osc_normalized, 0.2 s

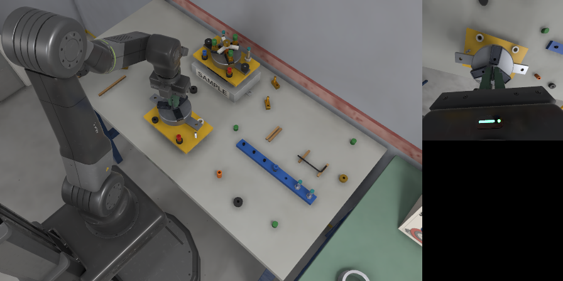R 415 85 161, 0 0 -100, 38 -92 0, 7. Base. Camera 34 -464 1068, 35 35 -87, 69 -72 -1

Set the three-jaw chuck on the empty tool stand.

[-0.005, -0.015, -0.036, 0.008, -0.002, 0.032, 0.99, 0.000, 0.000, 0.000]
